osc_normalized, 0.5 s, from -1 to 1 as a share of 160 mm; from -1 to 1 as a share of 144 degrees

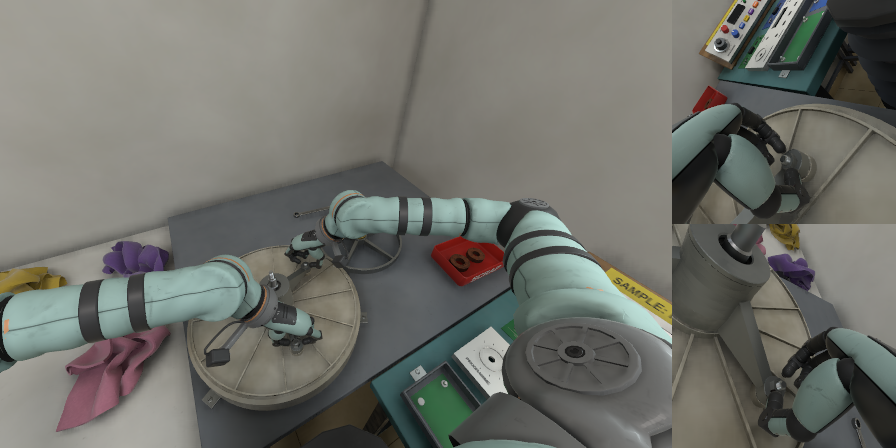R 477 -190 68, 0 0 -100, 71 70 0, 11, tips 15 23 91, 15 56 91, 6 37 62. L 319 -100 67, 0 1 -100, 40 92 1, 10, tips 14 -23 90, 15 -56 91, 6 -36 62. Base. Head -30 38. Camera 116 -44 561, 62 -39 -68, -49 -87 5

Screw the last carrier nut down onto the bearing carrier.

[0.000, 0.000, 0.000, 0.000, 0.000, 0.000, 0.73, 0.000, 0.000, 0.000, 0.000, 0.000, 0.000, 0.000, 0.000, 0.000, -0.001, 0.010, -0.002, 0.001, -0.001, 0.360, 0.74, 0.000, 0.000, 0.000, 0.000, 0.000, 0.000, 0.000, 0.000, 0.000, 0.000, 0.000, 0.000, 0.000, 0.000]
